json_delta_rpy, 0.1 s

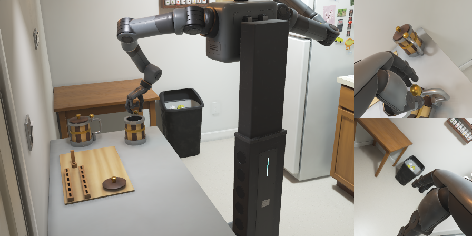R 374 -478 1342, 0 0 -100, 100 0 0, 96, tips 17 -13 122, 29 106 123, 6 107 125, -18 107 121. L 462 354 968, 1 0 -100, -17 -99 0, 30, tips 17 -23 124, 26 -70 125, 6 -70 125, -13 -40 66. Base. Camera -1296 1072 1603, 82 -45 -34, -49 -87 -3

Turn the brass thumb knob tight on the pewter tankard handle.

{"left": {"position": {"x": -0.3, "y": 0.5, "z": 0.0}, "rotation": {"roll": -0.2, "pitch": 0.0, "yaw": 11.2}}}
